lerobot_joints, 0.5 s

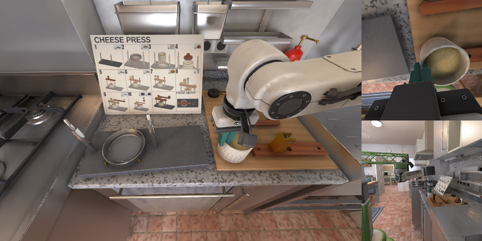R joints 61 100 -93 141 94 -80 88, 700 -2 79, 0 0 -100, -14 -99 0, 6. Torso joints 359. Base. Head -14 48. Camera 519 176 410, 65 -16 -74, -24 -97 0
{"j1.pos": 61.0, "j2.pos": 100.4, "j3.pos": -92.8, "j4.pos": 141.0, "j5.pos": 94.5, "j6.pos": -80.4, "j7.pos": 87.6, "grip.pos": 6, "t1.pos": 358.6, "forward.pos": 0.0, "left.pos": 0.0, "turn_left.pos": 0.0, "pan.pos": -14.1, "tilt.pos": 47.9}

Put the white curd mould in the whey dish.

{"j1.pos": 60.9, "j2.pos": 103.7, "j3.pos": -86.9, "j4.pos": 140.4, "j5.pos": 100.8, "j6.pos": -81.5, "j7.pos": 85.8, "grip.pos": 0, "t1.pos": 357.9, "forward.pos": 0.1, "left.pos": 0.0, "turn_left.pos": 0.0, "pan.pos": -14.1, "tilt.pos": 47.9}
